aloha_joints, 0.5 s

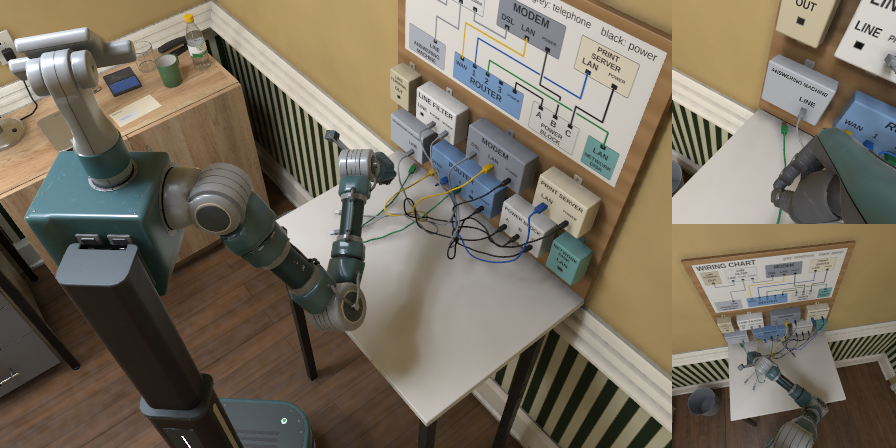R joints -10 31 21 115 25 -73 46, 461 -391 129, 22 26 -94, 73 -68 -2, 0, tips 15 42 124, 16 53 126, 6 44 68, -10 41 60, -21 40 54. Torso joints 866. Base. Camera -626 -485 1248, 64 11 -76, 8 -99 -8
[-0.170, 0.543, 0.364, 2.009, 0.443, -1.272, 0.796, 0.00, 0.015, 0.042, 0.124, 0.016, 0.053, 0.126, 0.006, 0.044, 0.068, -0.010, 0.041, 0.060, -0.021, 0.040, 0.054, 0.866, 0.000, 0.000, 0.000]

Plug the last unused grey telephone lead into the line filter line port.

[-0.248, 0.631, 0.388, 1.822, 0.955, -1.034, 0.371, 0.00, 0.015, 0.046, 0.123, 0.017, 0.050, 0.124, 0.006, 0.044, 0.068, -0.010, 0.041, 0.060, -0.021, 0.040, 0.055, 0.865, 0.000, 0.000, 0.000]
